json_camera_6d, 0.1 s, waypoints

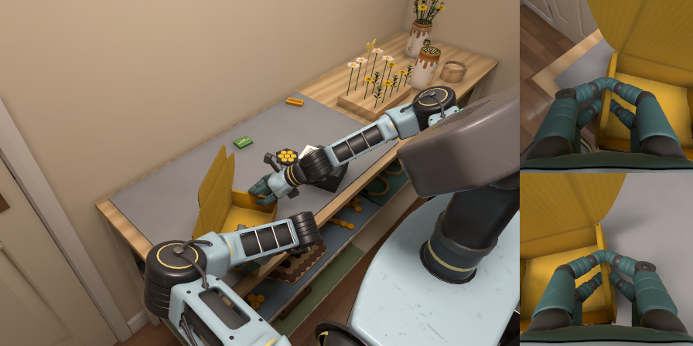R -10 64 1061, -70 38 60, 39 -51 77, 0, tips 20 -6 128, 19 3 129, -19 10 131, -19 -9 131. L -64 206 908, -70 38 60, 10 -79 61, 0, tips 19 4 129, 19 -5 130, -19 -11 131, -19 8 130. Base. Camera 846, 0 -73 -69
{"right": {"position": [-0.010, 0.064, 1.061], "rotation": [-0.602, -0.771, -0.207, 0.386, -0.509, 0.769], "gripper": 0.000, "thumb": [0.020, -0.006, 0.128], "index": [0.019, 0.003, 0.129], "middle": [-0.019, 0.010, 0.131], "ring": [-0.019, -0.009, 0.131]}, "left": {"position": [-0.064, 0.206, 0.908], "rotation": [-0.707, -0.485, -0.515, 0.096, -0.787, 0.609], "gripper": 0.000, "thumb": [0.019, 0.004, 0.129], "index": [0.019, -0.005, 0.130], "middle": [-0.019, -0.011, 0.131], "ring": [-0.019, 0.008, 0.130]}, "base": [0.000, 0.000, 0.000]}

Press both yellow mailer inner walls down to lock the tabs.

{"right": {"position": [-0.015, 0.061, 1.066], "rotation": [-0.627, -0.742, -0.238, 0.322, -0.525, 0.788], "gripper": 0.000, "thumb": [0.018, 0.021, 0.111], "index": [0.019, -0.034, 0.096], "middle": [-0.019, -0.033, 0.095], "ring": [-0.019, 0.033, 0.095]}, "left": {"position": [-0.053, 0.206, 0.909], "rotation": [-0.707, -0.441, -0.553, 0.018, -0.792, 0.610], "gripper": 0.000, "thumb": [0.019, -0.022, 0.111], "index": [0.019, 0.033, 0.096], "middle": [-0.019, 0.032, 0.095], "ring": [-0.019, -0.033, 0.096]}, "base": [0.000, 0.000, 0.000]}
